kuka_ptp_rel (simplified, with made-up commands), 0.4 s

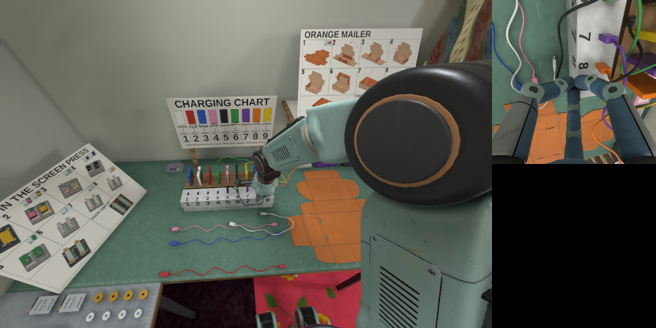R joints -13 16 117 -11 27 56, 447 93 120, 21 -1 -98, 81 -55 18, 3, tips 0 -9 147, 9 4 147, -9 5 148. Torso joints 244. Base. Camera 55 201 695, 70 -8 -71, -12 -99 0

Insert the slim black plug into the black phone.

PTP_REL {A1 -0.19, A2 -5.40, A3 -3.57, A4 2.61, A5 10.56, A6 3.18}
GRIP(0.5)
